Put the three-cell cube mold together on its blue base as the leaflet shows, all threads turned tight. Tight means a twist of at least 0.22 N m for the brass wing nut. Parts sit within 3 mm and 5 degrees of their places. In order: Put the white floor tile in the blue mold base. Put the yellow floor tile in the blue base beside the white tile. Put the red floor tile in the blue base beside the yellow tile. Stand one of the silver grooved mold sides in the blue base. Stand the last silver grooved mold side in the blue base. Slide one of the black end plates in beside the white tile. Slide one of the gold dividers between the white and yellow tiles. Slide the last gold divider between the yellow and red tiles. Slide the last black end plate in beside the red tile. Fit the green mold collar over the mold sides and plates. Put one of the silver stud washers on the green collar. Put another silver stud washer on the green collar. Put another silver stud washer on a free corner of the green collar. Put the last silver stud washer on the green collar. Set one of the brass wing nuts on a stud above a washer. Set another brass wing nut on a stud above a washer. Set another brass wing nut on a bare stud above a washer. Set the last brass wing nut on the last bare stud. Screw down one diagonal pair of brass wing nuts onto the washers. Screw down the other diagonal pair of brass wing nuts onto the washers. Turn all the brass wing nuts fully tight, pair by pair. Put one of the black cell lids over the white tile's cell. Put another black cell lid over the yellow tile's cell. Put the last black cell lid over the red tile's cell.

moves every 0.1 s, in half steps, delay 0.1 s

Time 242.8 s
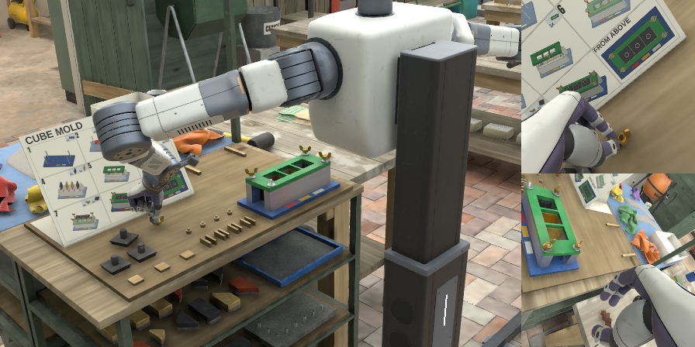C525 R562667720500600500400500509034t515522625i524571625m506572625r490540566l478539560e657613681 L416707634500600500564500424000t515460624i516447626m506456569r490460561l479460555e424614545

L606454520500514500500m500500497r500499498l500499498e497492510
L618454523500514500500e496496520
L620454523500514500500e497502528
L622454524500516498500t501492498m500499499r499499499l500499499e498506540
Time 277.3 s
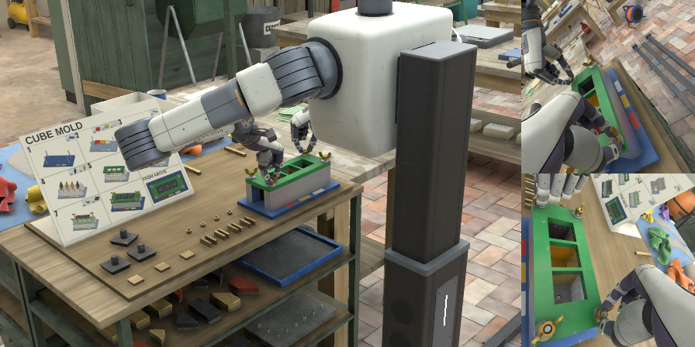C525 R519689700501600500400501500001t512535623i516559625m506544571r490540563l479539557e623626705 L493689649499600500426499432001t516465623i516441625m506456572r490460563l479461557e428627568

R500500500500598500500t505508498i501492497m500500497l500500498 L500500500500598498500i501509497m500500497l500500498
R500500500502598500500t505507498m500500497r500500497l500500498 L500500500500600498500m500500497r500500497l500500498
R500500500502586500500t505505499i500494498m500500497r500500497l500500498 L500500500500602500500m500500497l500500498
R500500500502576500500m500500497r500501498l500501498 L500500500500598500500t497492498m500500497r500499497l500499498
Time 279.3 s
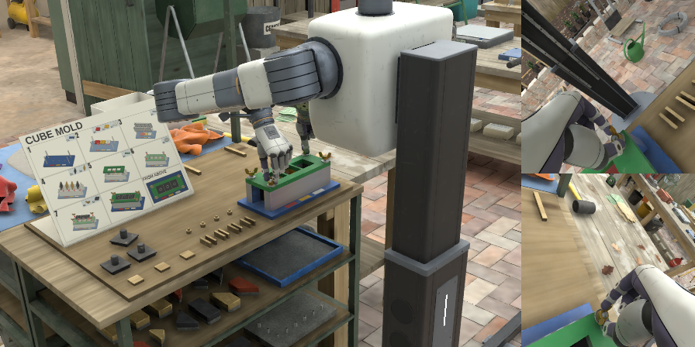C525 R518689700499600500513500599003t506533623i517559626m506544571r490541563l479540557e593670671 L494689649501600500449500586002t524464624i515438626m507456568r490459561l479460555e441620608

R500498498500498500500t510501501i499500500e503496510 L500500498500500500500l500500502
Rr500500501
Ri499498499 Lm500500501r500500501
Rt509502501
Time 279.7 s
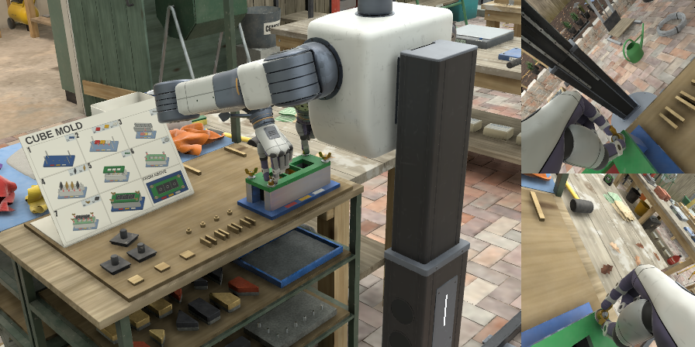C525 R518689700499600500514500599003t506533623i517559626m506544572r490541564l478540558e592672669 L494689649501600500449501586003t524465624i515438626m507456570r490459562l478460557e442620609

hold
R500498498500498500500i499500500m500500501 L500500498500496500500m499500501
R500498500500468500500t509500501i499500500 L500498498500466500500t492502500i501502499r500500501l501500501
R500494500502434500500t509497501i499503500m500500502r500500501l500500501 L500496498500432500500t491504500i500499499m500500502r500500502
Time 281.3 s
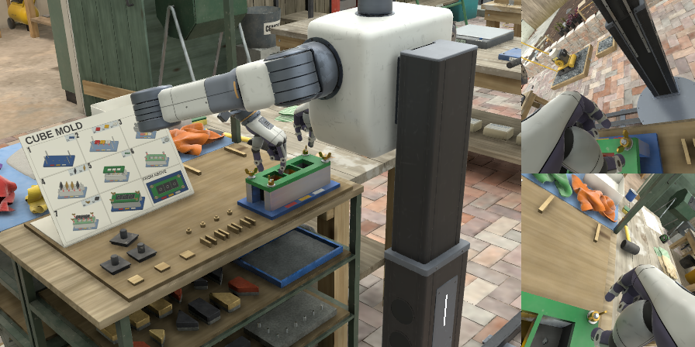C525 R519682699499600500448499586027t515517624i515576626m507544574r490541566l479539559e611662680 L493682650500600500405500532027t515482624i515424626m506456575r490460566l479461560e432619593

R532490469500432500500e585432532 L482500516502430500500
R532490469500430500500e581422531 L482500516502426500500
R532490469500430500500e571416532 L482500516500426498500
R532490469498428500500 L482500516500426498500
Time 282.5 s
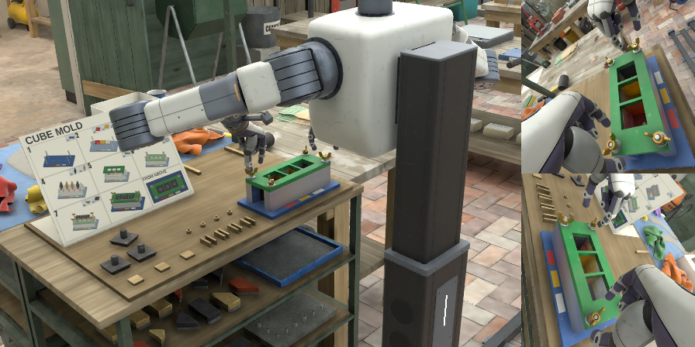C525 R532682686500600500400500503029t515516624i515577626m506544574r490541566l479539559e639632692 L483682659501600500461500408029t515484624i515423626m506456575r490460566l479461560e426621570

L489498513502450500500e511526507
L491500507500466502500
L496500504
L500500500500496500500
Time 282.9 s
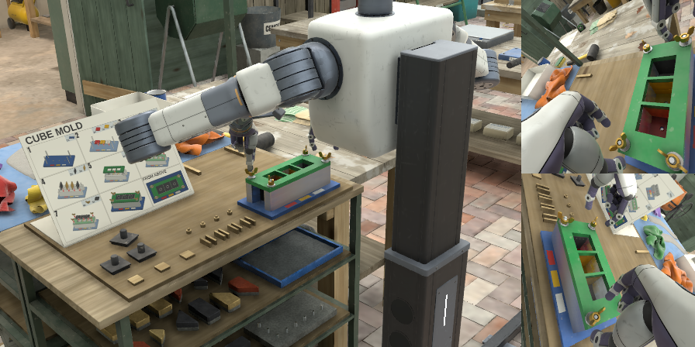C525 R532682686500600500400500503029t515516624i515577626m507544574r490541566l479539559e639632692 L480682662500600500496500400029t515484624i515423626m506456575r490460566l479461560e428627571

hold
hold
R511500493 L506508487
R521502488500498500500 L511516477498500502500
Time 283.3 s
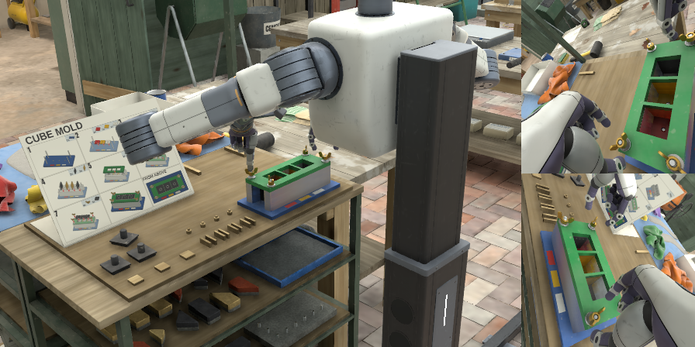C525 R532682686500600500400500503029t515516624i515577626m507544574r490541566l479539559e639632692 L480682662500600501498501400029t515484624i515423626m506456575r490460566l479461560e428628571

R524510487 L508526479
R517520490 L505530489
R509526493 L507524491
R504526500 L513510489
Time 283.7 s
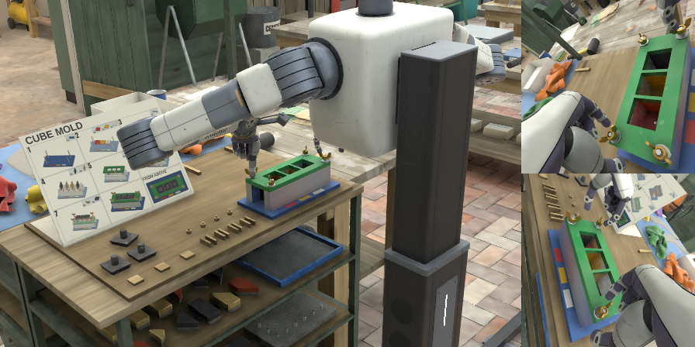C525 R536684684500600500400500502029t515516624i515577626m507544574r490541566l479539559e642629691 L482686658500600500498500400029t515484624i515423626m506456575r490460566l479461560e429630569

R497516510 L514502483
R494506517 L510500479
R498500522 L503500474
R504498523 L497500473i501504499
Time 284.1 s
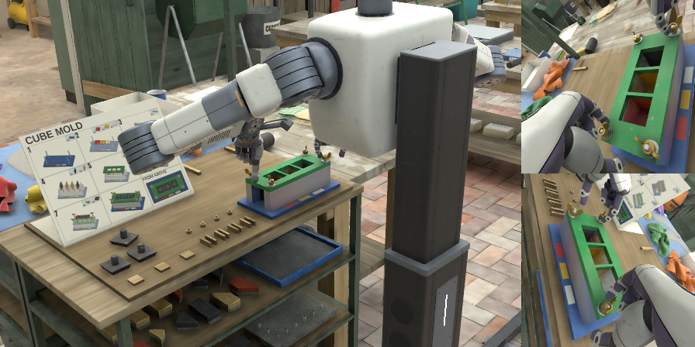C525 R536687685500600500400500502029t515516624i515577626m506544574r490541566l479539559e642630690 L484688656500600500498500400031t515484624i514419626m506456575r490460566l479461560e430632568

R511500523i499501500 L489500477i501506499
R516500520 L482502482i501507499
R523500515 L477500489i501508499
R525500507 L472500497
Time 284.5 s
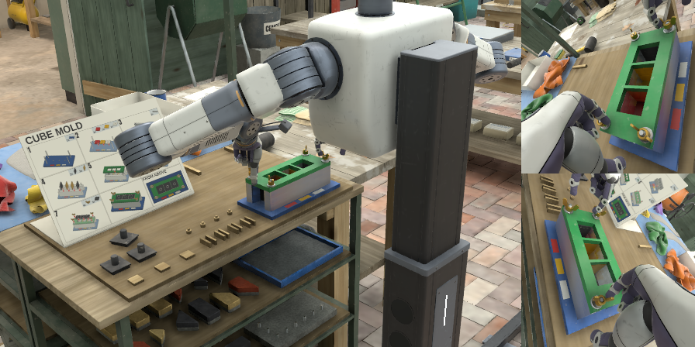C525 R537687689500600500400500502030t515516624i516580626m506544574r490541566l479539559e643627691 L482688652500600500497500400031t515484624i515420625m506456575r490460566l479461560e429631563

R526502499i499496499 L473500505i500505500
R523502490i499494499 L475500511i499502500
R520500484i500493499 L478500518e495488508
R514500479i501492500 L481500522i498498500
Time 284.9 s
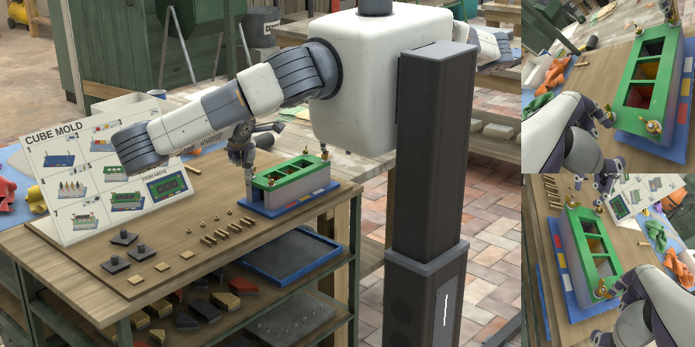C525 R542687689500600500400500502032t515516624i514582625m506544574r490541566l479539559e646620691 L478688652500600500497500400027t515484624i517427625m506456575r490460566l479461560e428629561

R507500477i501492500 L489502525i497496501
R499502474i502492500 L497502526i497493501
R491502475 L503502525i497491501
R485502476 L511502523i497487501
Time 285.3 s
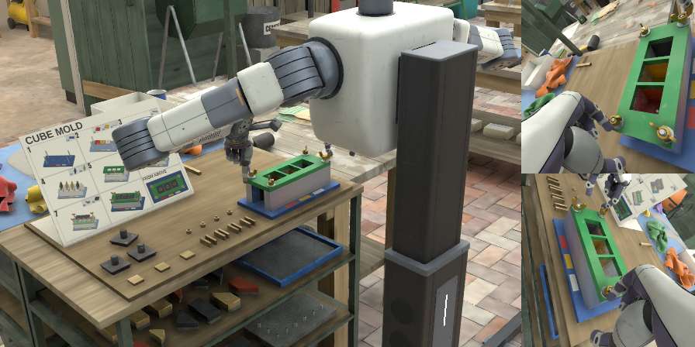C525 R543687685499600500400499502028t515516624i514575625m507544574r490541566l479539559e647619691 L477687656500600500497500400025t515484624i516432624m506456575r490460566l479461560e428628564

R479502486i501500500 L518504520i498485501
R477502493i501503501 L527504513i499484501
R478502502i501506501 L528502501i500491500
R477502506i500507501 L527498491i501496500
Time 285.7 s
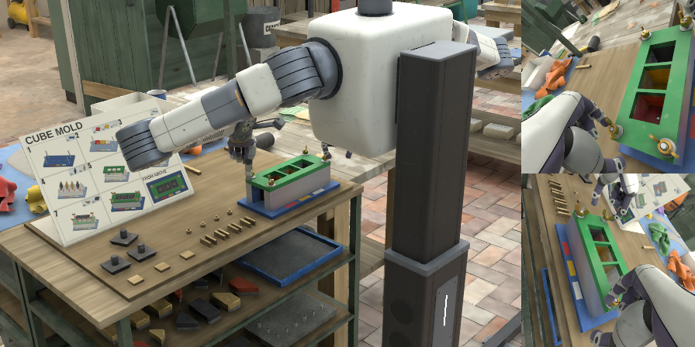C525 R540687682500600500400500502025t515516624i516569625m507544574r490541566l479539559e645625690 L479688659500600500498500400031t515484624i513419625m506456575r490460566l479461560e429630568

R481500512i500509501 L518500482i501501500
R482500518i499509501 L510502479i501503500
R489500525i499509500 L502502478i501506500
R497500526 L496500479i501506500
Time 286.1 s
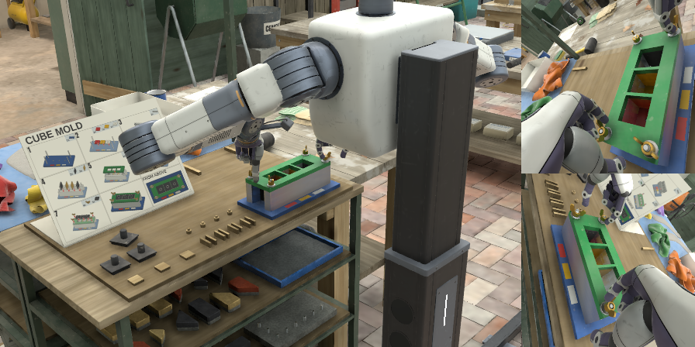C525 R536687684500600500400500502028t515516624i516575626m507544574r490541566l479539559e642630690 L484688656500600500498500400033t515484624i514416625m506456575r490460566l479461560e430632568

R507500527 L492500481
R513500524502500500500i498502500 L486500482i500502500
R518500518 L481500488
R523500513i498498500 L477500493
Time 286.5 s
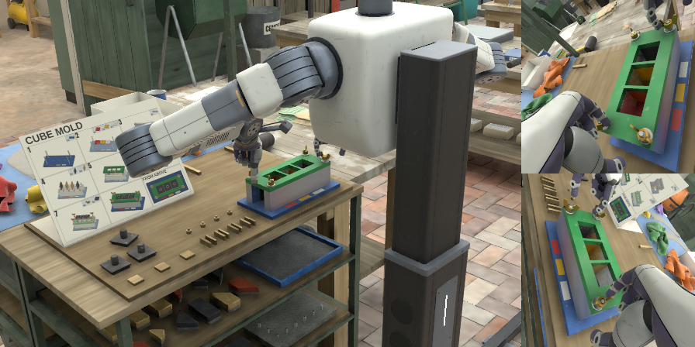C525 R537687688500600500400500501032t515516624i516582625m507544574r490541566l479539559e643627691 L482688652500600500498500400030t515484624i515422625m506456575r490460566l479461560e429631563

R526502505i499496500 L476500501e491484491
R527502497i499494499 L475500507e492484497
R521502488i500493499 L476500515i499501500
R516500482i501492499 L478502520
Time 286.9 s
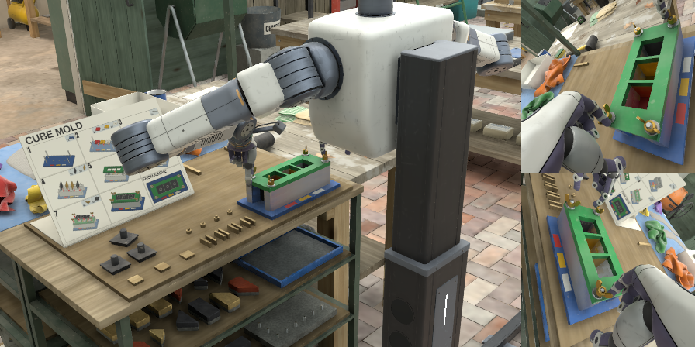C525 R541687690499600500400499502033t515516624i514584625m507544574r490541566l479539559e646621691 L479688651500600500497500400029t515484624i516423625m506456575r490460566l479461560e428628561

R509500477i502491500 L485502525i498497500
R505500474i502491500 L493504525
R497500473i502493500 L501504526i497493500
R489502475i502495500 L510504523i497490501
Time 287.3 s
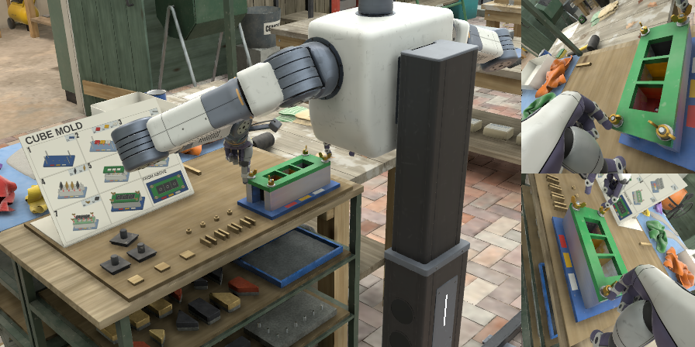C525 R543687686500600501400500502029t515516624i513577625m507544574r490541566l479539559e647619691 L477688655500600500497500400026t515484624i516429625m506456575r490460566l479461560e428628564

R482502480 L516504520i498489501
R477502485i502501501 L525502513i500493500
R477502493i501504501 L526500503
R476502501i501506501 L527498495i501499500
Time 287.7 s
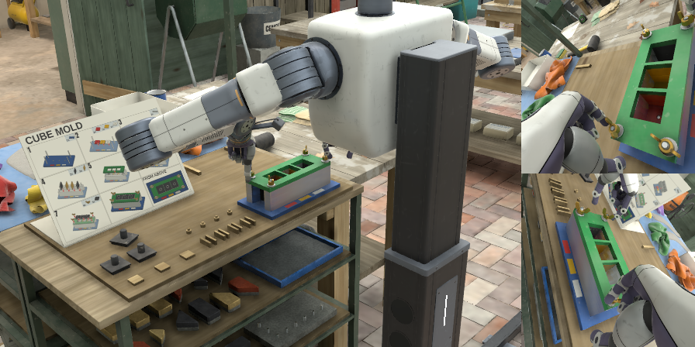C525 R541687683500600500400500502025t515516624i516570625m507544574r490541566l479539559e646625690 L479688659500600500498500400031t515484624i513419626m506456575r490460566l479461560e429630568

R479502508i500508501 L522500486i502503500
R480500516i499509501 L516500482i502505500
R485500523i499508500 L506502479i501505500
R493500525i499507500 L502500478
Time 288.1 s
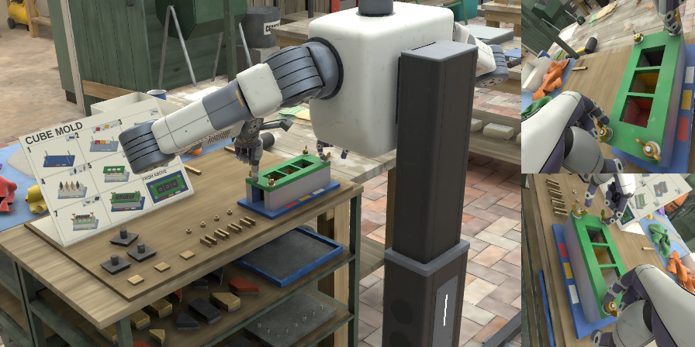C525 R537688684500600500400500502028t515516624i517574626m507544574r490541566l479539559e642630690 L484688657500600500498500400031t515484624i515419625m506456575r490460566l479461560e430632568

R501500526i498506500 L494502477
R509500525 L490500481
R516500522i498501500 L482502484
R520500516 L479500490
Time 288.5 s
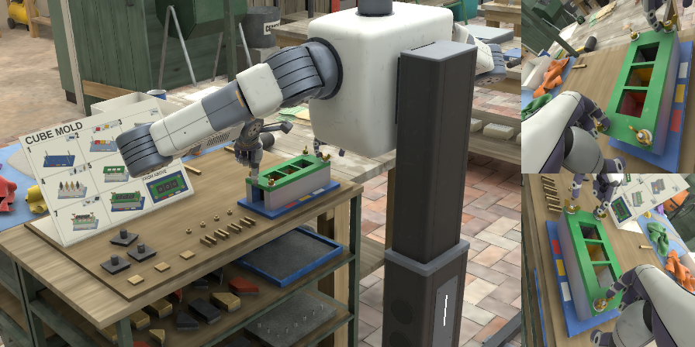C525 R536688688500600500400500501032t515516624i516582626m507544574r490541566l479539559e642629691 L483688652500600500498500400030t515484624i515422625m506456575r490460566l479461560e429631564

R523500509i499497499 L476500497e491484487
R526500501i499495499 L475500505e492484495
R525502491i499493499 L475500511e494488499
R520500484i500492500 L476500517e497492506
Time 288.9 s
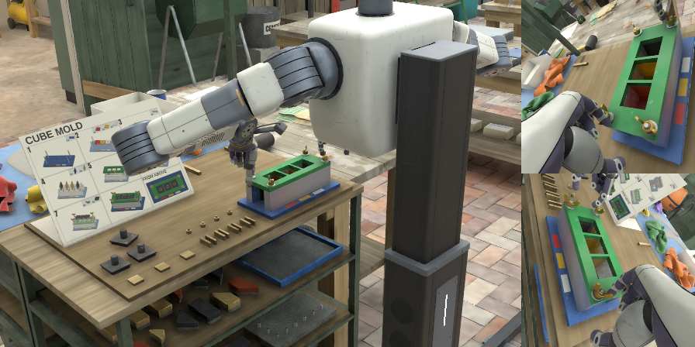C525 R541688690500600500400500502033t515516624i514584625m507544574r490541566l479539559e645622691 L479688651500600500497500400030t515484624i516423625m506456575r490460566l479461560e428629561

R514500479i501491500 L481502522i498499500e499496512
R507500477i502491500 L487502525i497496500
R501502474i502491500 L495502528i497492500
R493502473i502493500 L501502528i496488501
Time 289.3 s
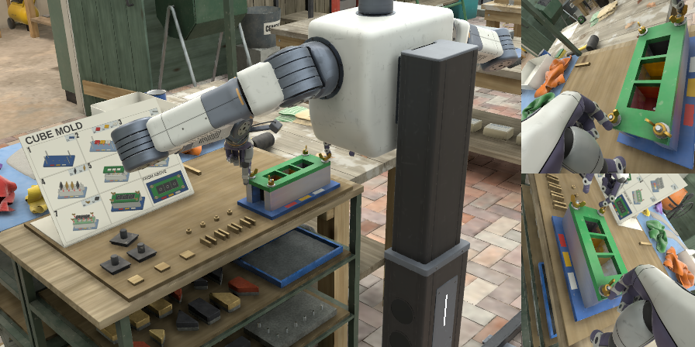C525 R544688687500600501400500502030t515516624i513579625m507544574r490541566l479539559e647619691 L477688654500600500497500400025t515484624i517432625m506456575r490460566l479461560e428628563

R484504478i502496500 L507504527i496483501
R478502483i502500500 L516506520i497481502
R477502491i501503500 L527506513i498480501
R478502498i501505501 L530502503i499490500
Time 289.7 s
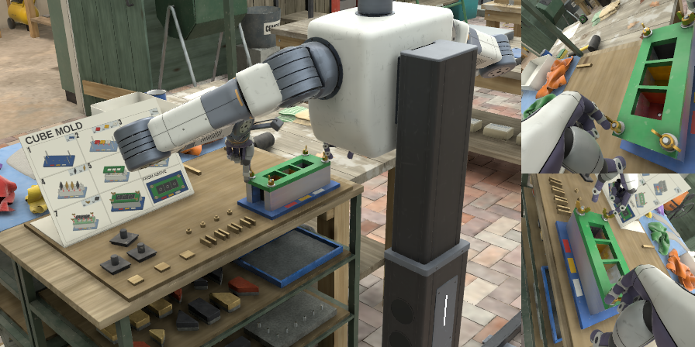C525 R541688683500600501400500502025t515516624i515570625m507544574r490541566l479539559e646624690 L478688658500600500498500400030t515484624i513422625m506456575r490460566l479461560e429629567

R477502504i500507501 L527498493i501497500
R479500510i500509501 L518500484i502506500
R480500518i499509500 L508502481i502509500
R487500525i499509500 L504502478
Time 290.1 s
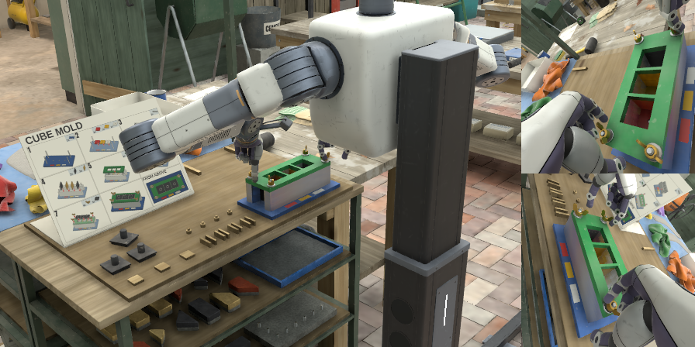C525 R537688683500600500400500502027t515516624i517572625m507544574r490541566l479539559e643630690 L483688657500600500498500400034t515484624i514415625m506456575r490460566l479461560e430631569

R497500526i498507500 L498500478
R503500527 L496500479i500502500
R504500517 L495500487
R503500508
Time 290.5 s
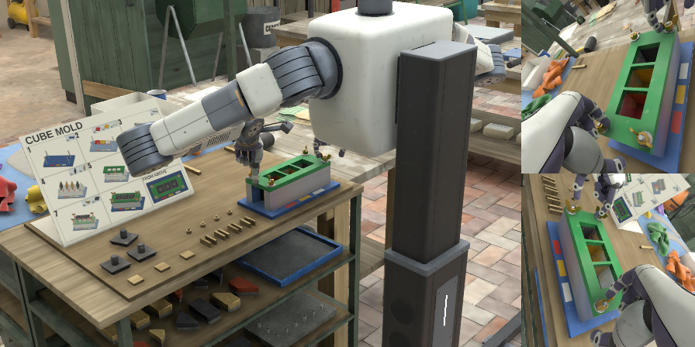C525 R536688687500600500400500501031t515516624i516581625m507544574r490541566l479539559e642629691 L483688653500600500498500400030t515484624i515422625m506456575r490460566l479461560e429631565

Ri499498500
Ri499497500 L500500500
Ri499496500
Ri499495500
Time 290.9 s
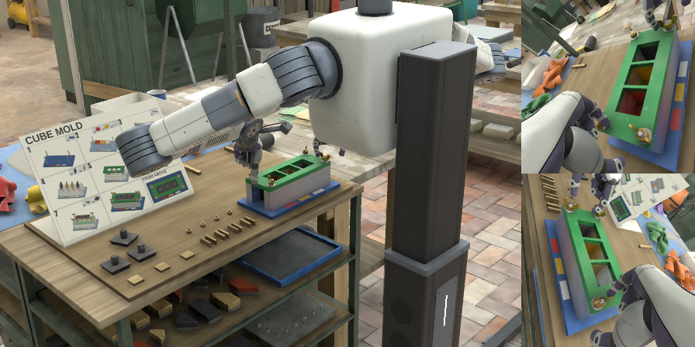C525 R536688688500600500400500501032t515516624i515582625m507544574r490541566l479539559e642629691 L483689652500600500498500400029t515484624i515423625m506456575r490460566l479461560e429631564

Ri499495500
Ri500494500
hold
R506502505i501494500 L494500497
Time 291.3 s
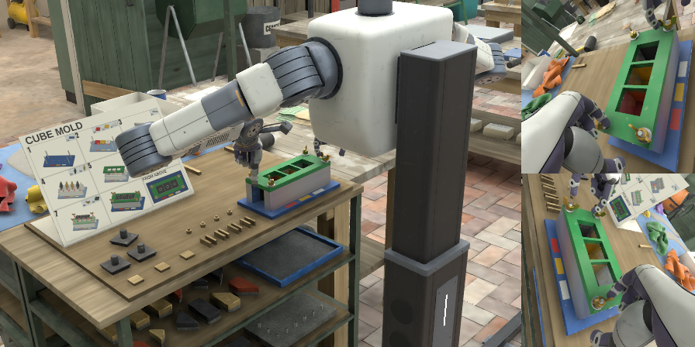C525 R536688688500600500400500501031t515516624i514580626m507544574r490541566l479539559e642629691 L483689652500600500498500400029t515484624i515423625m506456575r490460566l479461560e429631564

R515502510 L487500492
R521500510 L481500492
R526500505i501495499 L476500495
R525502497 L473500505i500501500
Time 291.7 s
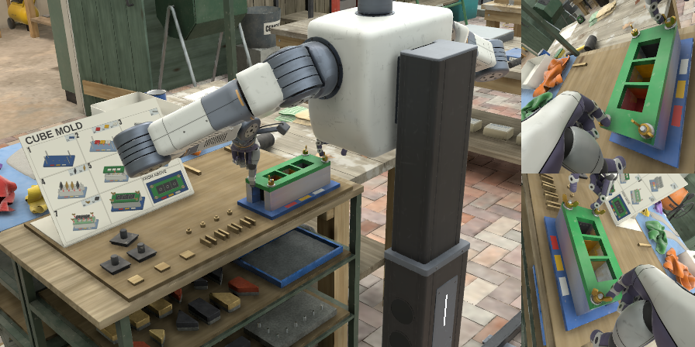C525 R538688690500600500400500502030t515516624i515578626m507544574r490541566l479539559e644625691 L481689651500600500498500400030t515484624i515422625m506456575r490460566l479461560e429630562

R523502490i500494499 L473500511e494486501
R518502484 L478502518e495490509
R513500477i501495500 L481502522i498498500e496494514
R505500474 L489502525
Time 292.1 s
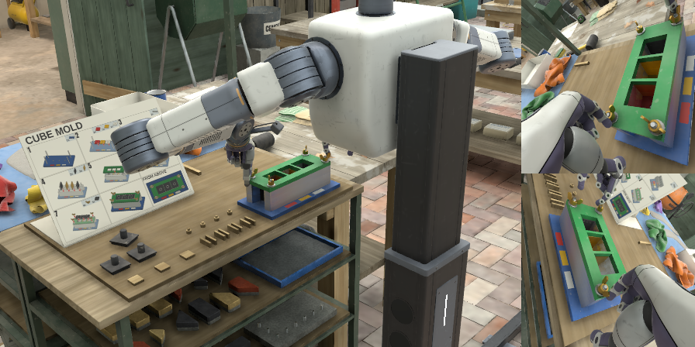C525 R543688689500600501400500502029t515516624i514577625m507544574r490541566l479539559e647620691 L478688653500600500497500400027t515484624i517427625m506456575r490460566l479461560e428628562

R499500474i502496500 L493502527i496491501
R491502475 L499504528i496487501
R482502480i501500500 L505504529i496481501
R475502487i501503500 L513502524i496476502
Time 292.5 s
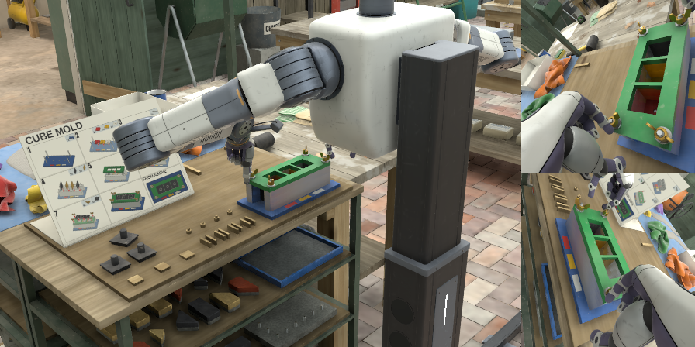C525 R543688684500600501400500502027t515516624i515572625m507544574r490541566l479539559e647621690 L478688656500600499497499400022t515484624i516438623m506456575r490460566l479461560e428628565

R474502495i500505501 L520502520i496470502
R475504503i500506501 L528502515i496466502
R479504512i499507501 L535502510i496462502
R483504522i499507500 L537502510i496459501
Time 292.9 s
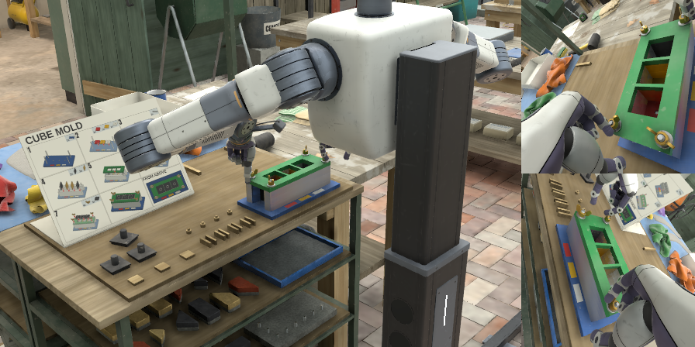C525 R538688681500600501400500502027t515516624i516572625m507544574r490541566l479539559e644628689 L478689656498600499499499400021t515484624i516440622m506456575r490460566l479461560e429630567

R489504529i499507500 Li497457500
R495502526 L518488518i497456498
L502466520i498457497
R497488508i499501500 L490464519i501505501
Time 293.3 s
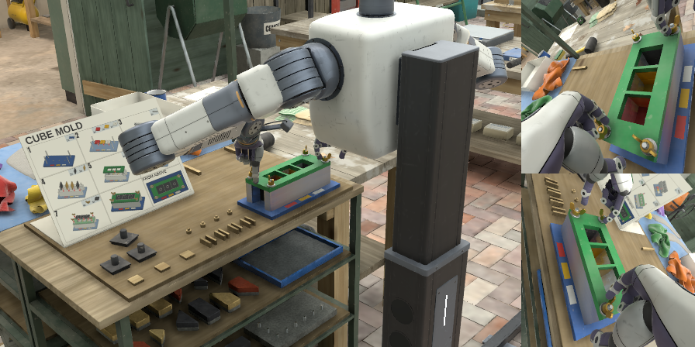C525 R536688685500600500400500501030t515516624i516579625m507544574r490541566l479539559e642631690 L484688657499600500498500400038t515484624i513405625m506456575r490460566l479461560e430631569

R498466500i499500500 L479472528i502524503
R490460499 L481484528i502526503
R479472504i499498500 Le497488510
R477488506i500497500e478528500 Li500506500
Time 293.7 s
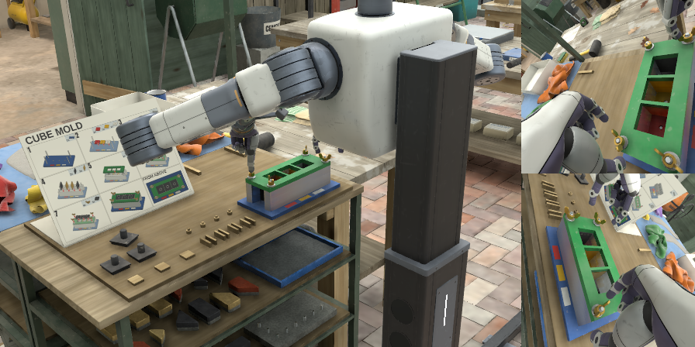C525 R535683685500600501400500502031t515516624i515580625m507544574r490541566l479539559e641629691 L480682662500600500498500400033t515484624i515417625m506456575r490460566l479461560e429628572

Li500502500
hold
hold
hold
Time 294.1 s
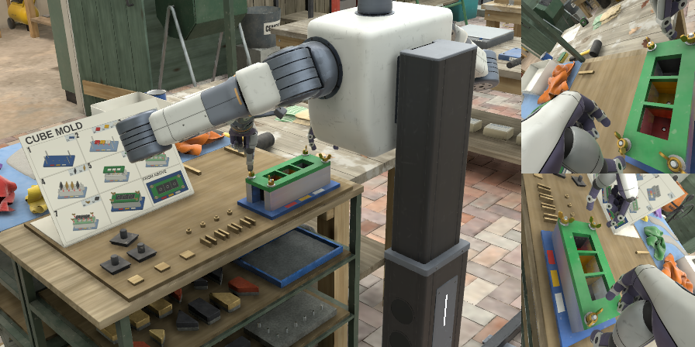C525 R532682686500600500400500502029t515516624i515577625m507544574r490541566l479539559e638633691 L480682662500600499498499400030t515484624i515422626m506456575r490460566l479461560e428627572

hold
hold
L500502502
R500502500
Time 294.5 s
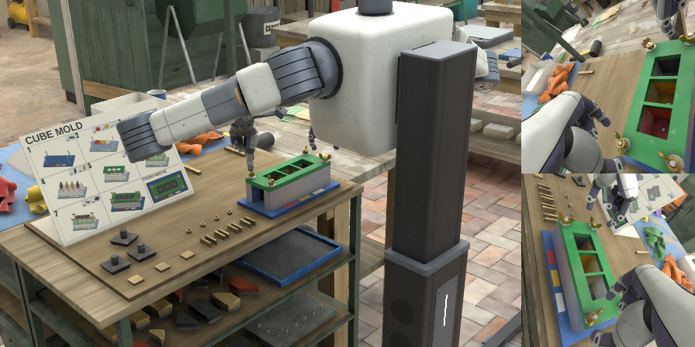C525 R532682686500600500400500502029t515516624i515577625m507544574r490541566l479539559e639633691 L480682662500600500498500400030t515484624i515422626m506456575r490460566l479461560e428627572

hold
hold
hold
L491502489
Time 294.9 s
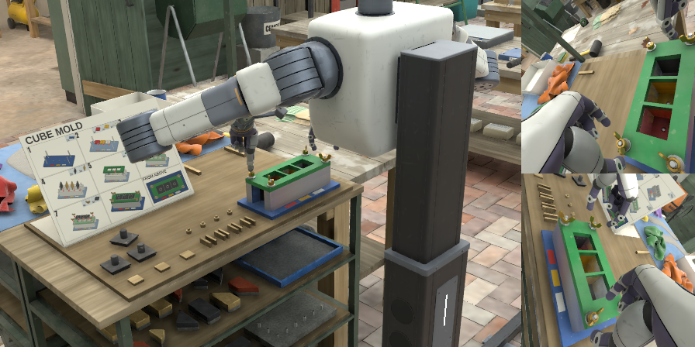C525 R532682686500600500400500502029t515516624i515577625m507544574r490541566l479539559e639633691 L480682663500600500498500400030t515484624i515422626m506456575r490460566l479461560e428627573

L484504478
L481514474
L484522478502500500500
L491528487
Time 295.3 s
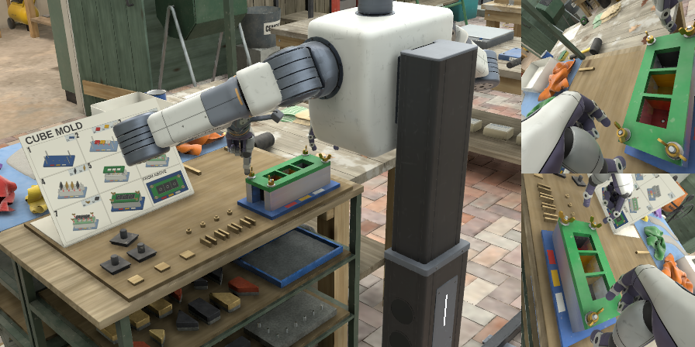C525 R532682686500600500400500502029t515516624i515577625m507544574r490541566l479539559e639633691 L477684659500600500498500400030t515484624i515422626m506456575r490460566l479461560e428627568

L498526496
L508518505
L517506510
L521500508
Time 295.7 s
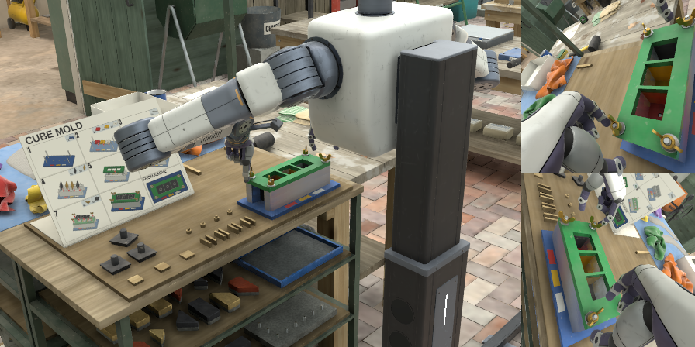C525 R532682686500600500400500502029t515516624i515577625m507544574r490541566l479539559e639633691 L478688658500600500498500400030t515484624i515422626m506456575r490460566l479461560e428629566

L522500502
L525500495
L525500489
L520500484
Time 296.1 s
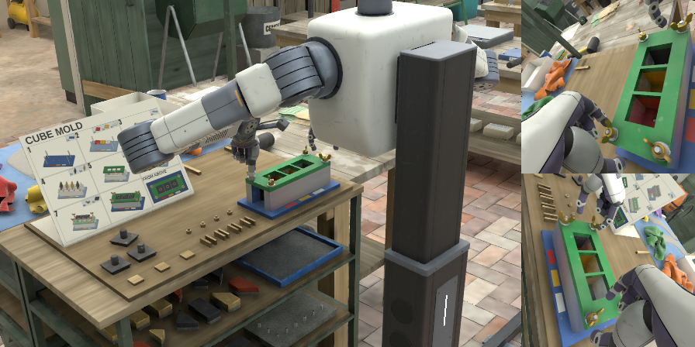C525 R532682686500600500400500502029t515516624i515577625m507544574r490541566l479539559e639633691 L481688658500600501498501400030t515484624i514421626m506456575r490460566l479461560e430631568

L515500477i501502500
L507500475i501503499
L501500474i502505499e494492481
L492500477
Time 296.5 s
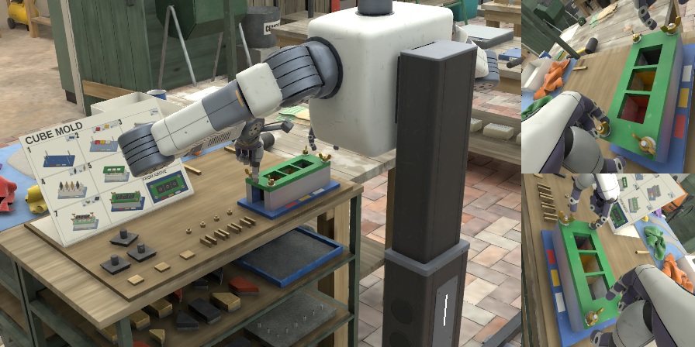C525 R532682686500600500400500502029t515516624i515577625m507544574r490541566l479539559e639633691 L484688655499600501498501400032t515484624i514418625m506456575r490460566l479461560e430632566

L484500480i501507500
L480502484i500508500
L475502489
L470502497i499507499
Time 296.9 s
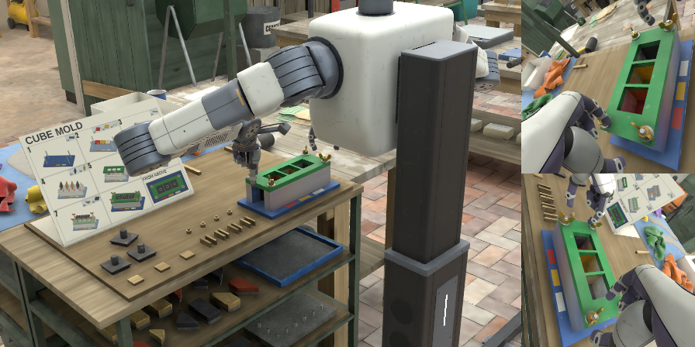C525 R532682686500600500400500502029t515516624i515577625m507544574r490541566l479539559e639633691 L481688652500600501497501400030t515484624i517422625m506456575r490460566l479461560e429630563

L471500505
L474500513i498502500
L480502520i498499500
L485502523i498496501
